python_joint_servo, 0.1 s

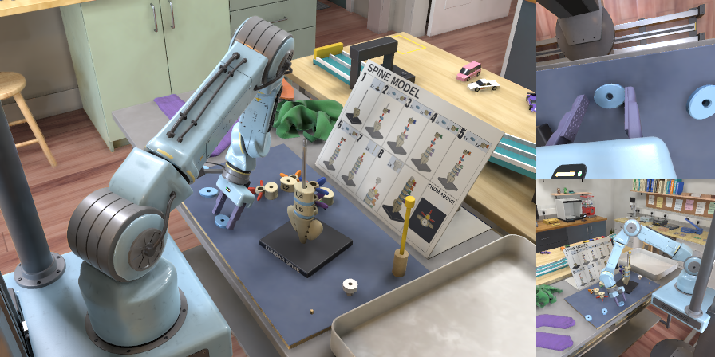R joints -24 63 22 102 -16 51 25, 351 317 32, -52 -3 -86, -7 100 0, 55. Torso joints 573. Base. Camera -49 -666 871, 39 72 -58, 87 -49 -2
arm.servo_j([-0.420, 1.097, 0.385, 1.780, -0.285, 0.882, 0.431])
arm.gripper.move(0.055)
torso.move(0.573)
base.move(0.000, 0.000, 0.000)

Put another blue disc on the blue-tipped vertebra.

arm.servo_j([-0.422, 1.104, 0.382, 1.778, -0.284, 0.873, 0.433])
